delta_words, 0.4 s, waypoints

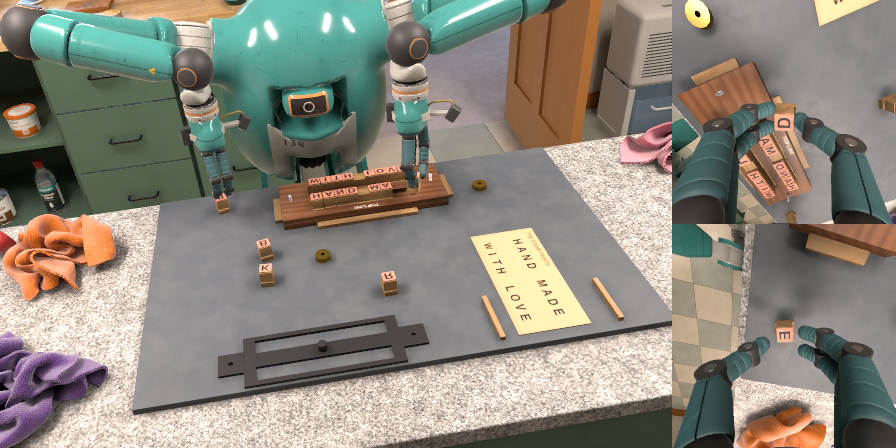R -286 673 1060, -1 100 0, 41 0 -91, 30, tips 0 -24 145, 12 23 147, -12 23 146. L 84 644 1001, 1 99 -11, -28 -10 -96, 17, tips 0 18 145, 12 -17 147, -12 -17 147. Base. Camera 1605, -5 60 80, 100 9 0

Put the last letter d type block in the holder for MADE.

R down 1 tipaway 0 open 1t500500500i500500500m500499500 L left 19 down 18 away 45 tipnear 2 ccw 24 tipleft 3 close 15t500491497i500507498m500507497 B500500500
